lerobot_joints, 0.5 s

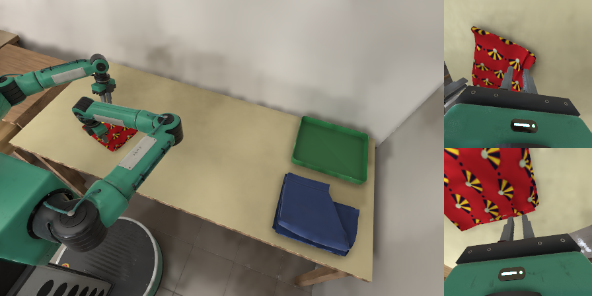R joints 82 8 -96 101 -99 84 -64, 467 86 59, 0 2 -100, -38 -93 -1, 19. L joints 75 28 -78 70 88 -103 -50, 656 193 67, -30 -1 -95, 95 -4 -30, 22. Torso joints 601. Base. Camera 27 -628 1006, 52 16 -84, 34 -94 4
{"right_j1.pos": 82.3, "right_j2.pos": 8.2, "right_j3.pos": -95.6, "right_j4.pos": 100.9, "right_j5.pos": -98.9, "right_j6.pos": 83.9, "right_j7.pos": -64.4, "right_grip.pos": 17, "left_j1.pos": 75.3, "left_j2.pos": 28.2, "left_j3.pos": -78.1, "left_j4.pos": 70.2, "left_j5.pos": 88.4, "left_j6.pos": -102.8, "left_j7.pos": -50.3, "left_grip.pos": 20, "t1.pos": 600.6, "forward.pos": 0.0, "left.pos": 0.0, "turn_left.pos": 0.0}

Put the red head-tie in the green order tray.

{"right_j1.pos": 82.3, "right_j2.pos": 10.5, "right_j3.pos": -93.6, "right_j4.pos": 103.9, "right_j5.pos": -99.4, "right_j6.pos": 84.5, "right_j7.pos": -43.6, "right_grip.pos": 17, "left_j1.pos": 73.8, "left_j2.pos": 37.0, "left_j3.pos": -75.9, "left_j4.pos": 86.3, "left_j5.pos": 86.7, "left_j6.pos": -98.6, "left_j7.pos": -47.9, "left_grip.pos": 20, "t1.pos": 600.6, "forward.pos": 0.1, "left.pos": 0.0, "turn_left.pos": 0.0}
